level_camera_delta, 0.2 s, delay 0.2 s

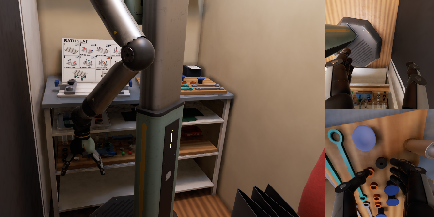R -15 403 1761, 1 100 0, -16 0 99, 48, tips 0 -33 145, 23 32 146, 0 32 147, -23 32 146. L -278 629 921, -1 100 -2, -96 -2 -29, 126, tips 0 76 145, 23 -74 147, 0 -74 147, -23 -74 147. Base. Camera 1301, 2 35 94, 100 -6 0

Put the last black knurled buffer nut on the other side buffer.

R502503501501500500501t500500500i500500500m500500500r500500500 L500500500500500500500 B500500500
